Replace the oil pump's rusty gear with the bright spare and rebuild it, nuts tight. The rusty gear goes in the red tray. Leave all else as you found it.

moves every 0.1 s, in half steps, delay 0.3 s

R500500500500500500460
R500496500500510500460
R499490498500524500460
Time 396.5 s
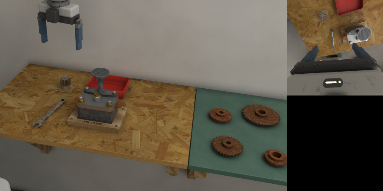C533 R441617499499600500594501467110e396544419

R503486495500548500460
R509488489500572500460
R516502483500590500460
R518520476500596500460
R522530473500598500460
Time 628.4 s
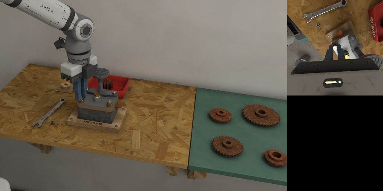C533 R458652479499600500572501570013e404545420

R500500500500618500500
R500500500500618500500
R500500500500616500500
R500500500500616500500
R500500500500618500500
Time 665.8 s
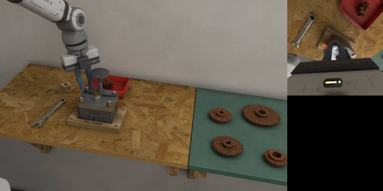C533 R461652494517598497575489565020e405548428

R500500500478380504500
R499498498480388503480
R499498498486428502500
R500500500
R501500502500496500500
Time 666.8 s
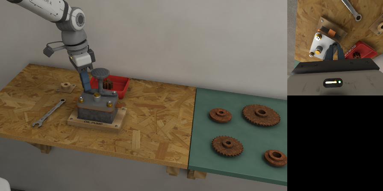C533 R461652493518598496459511590012e405547428

R501500502516588498500
R500500500522608496500
R500500500522610496500
R500502500522610496500
R500502500522610496500
R500500500522610496500
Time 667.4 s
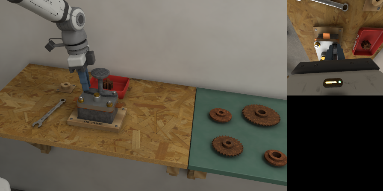C533 R461652493518598496526499597012e405548428

R500500500522610496500
R500500500521610494500
R500500500521610494500
R500500500521610494500
R500502500521610494500
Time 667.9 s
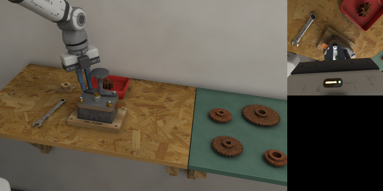C533 R461652494517598496594485531012e405548429

R500502500521608494500
R500502500522608496500
R500502500522610496500
R500502500522610496500
R500502500520610497500
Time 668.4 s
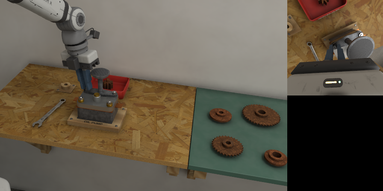C533 R461652494518598496576484437012e405548428

R500502500520610497500
R500502500522610496500
R500502500522606496500
R500502500520592497500
R500502500514574498500
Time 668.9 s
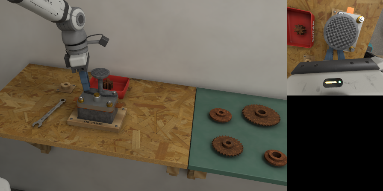C533 R461652493518598496488498401012e405548429

R500502500510544497500
hold
R500500500502504499500
hold
hold
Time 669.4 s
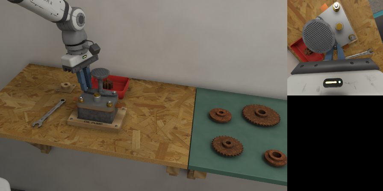C533 R461652493518598496440508421012e405548429

R500500500502502499510
R500500500502502499508
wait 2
R500498500500500500500
R498486501498494501500
R492476500497484503510
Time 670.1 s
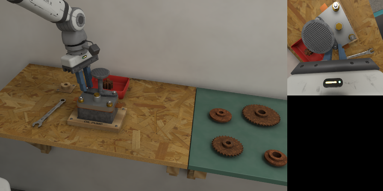C533 R461652493518598496439508421020e405548428

R479474498493456506500
R462482492490426509500
R446500486489408511500
R435520481489402511500
R430530480489402511500
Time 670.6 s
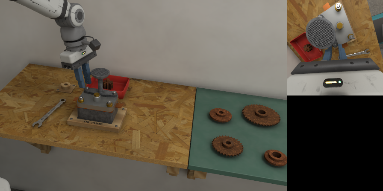C533 R458648493515599497458504409025e402546425

R430530480491402513500
R430530480493402512500
R432532479497400511500
R441536483499402511500
R455542488499410511500
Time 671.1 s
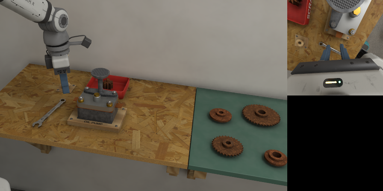C533 R441654488507600498542495410030e397544420

R475542492498436507500
R489534497499464504500
R498518499501486502500
hold
R500500500500500500500
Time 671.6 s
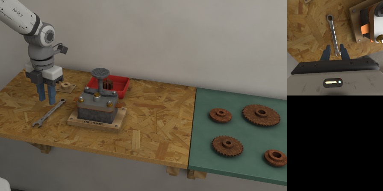C533 R429663485500600499592500461030e397545422

hold
R500502500
R502510501
R502520501
R502530501
R502536499
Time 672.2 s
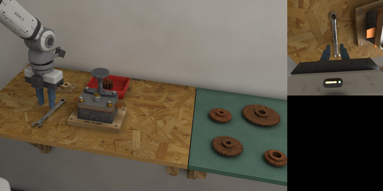C533 R429666485499600500593501464030e398545423

R502534499
R502526499
R500514500
hold
hold
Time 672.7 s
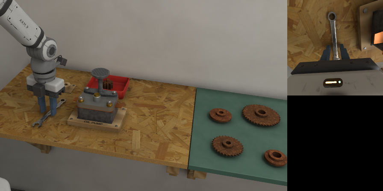C533 R430674485499600499593501464030e401547429

R500498500500500500470
hold
hold
hold
hold
hold
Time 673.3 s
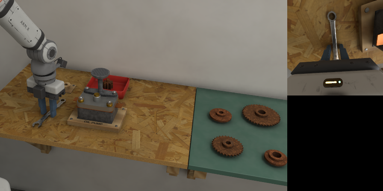C533 R430674485499600499593501464019e401547429

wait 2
R500486500500494500500
R502472499500482500500
R504458493500450500500
R507452488500418500500
R513450480500400500500
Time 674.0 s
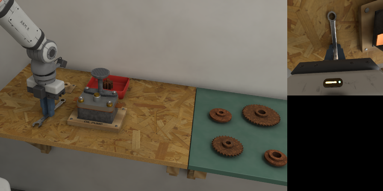C533 R430673485499600499594501467013e400546427

R517452472500396500500
R518454468500396500500
R520454467500396500500
R520454467500396500500
R520456467500396500500
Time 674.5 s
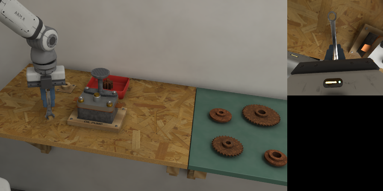C533 R433661480499600500591501542013e396544416

R518458468500396500500
R519462470499396498500
R514482477500396500500
R510504485500402500500
R504522493500434500500
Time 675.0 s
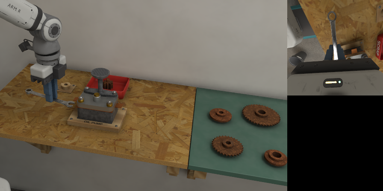C533 R438649472499600500520501598013e391542407

R501528498500468500500
R500520500500488500500
hold
hold
hold
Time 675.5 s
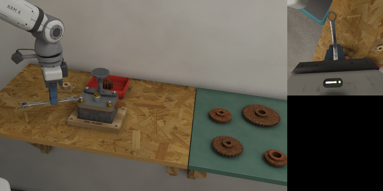C533 R440652469499600499462500593013e392542408

hold
R502498501
R505496503500502500500
R508498506
R510498506
R510500508
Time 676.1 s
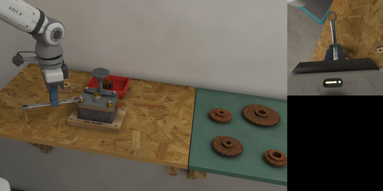C533 R440652470499600499462500592013e392542408

R508498506
R508500506
R508500506
hold
hold
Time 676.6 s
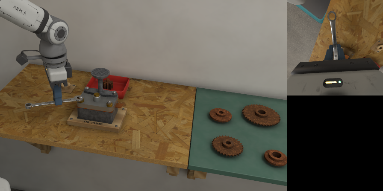C533 R442652471499600499462500593013e394543410

hold
R498500507500510500500
R495500514500522500500
R493500521500534500500
R495498526502540499500
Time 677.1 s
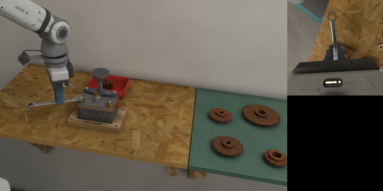C533 R443652472499600499464500593013e394543411

R496498530502544499500
R498498532502546499500
R501498533502546499500
R503498534502546499500
R506498536502546499500
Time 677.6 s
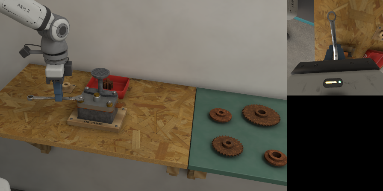C533 R441652478499600499499501600013e396543414

R510498535502546499500
R512498536502546499500
R516498535504546499500
R520498534504546499500
R522498533504546499500
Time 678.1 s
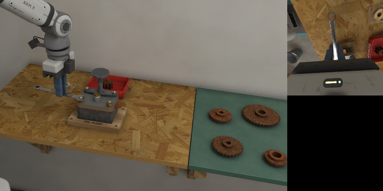C533 R442652484499600498538502592013e399545420

R526498532504546499500
R529498531503546497500
R533498528503546497500
R537498527503546497500
R538498525503546495500
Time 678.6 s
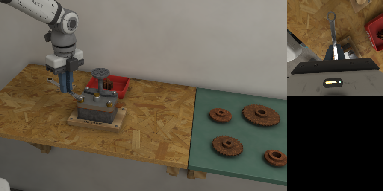C533 R446652490498600498571503570013e402546425

R539498522505544495500
R538498517505536495500
R533498514505526495500
R528498511
R523498508502506493500
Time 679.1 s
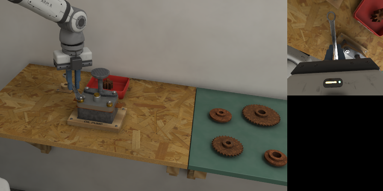C533 R451652494496600498592504540013e406548429

hold
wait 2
R514498505504496493500
R507498502505492495500
R499498498503488495500
R493498496501486496500
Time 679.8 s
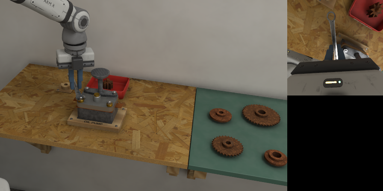C533 R451652494496600498594504535013e406548429

hold
R496498499500496500500
R493498506
R487498512
R484494517
